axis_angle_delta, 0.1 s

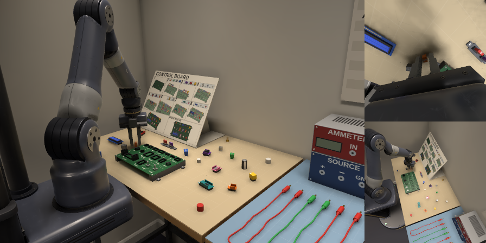R 398 237 872, 0 0 -100, 81 -59 0, 21. Base. Camera -193 -690 1315, 65 69 -32, 72 -69 -4

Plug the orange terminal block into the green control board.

position: -0.1 0.1 -0.1; rotation: 1.00 0.00 0.00 0.4; gripper: 0.0
base: 0.0 0.0 0.0
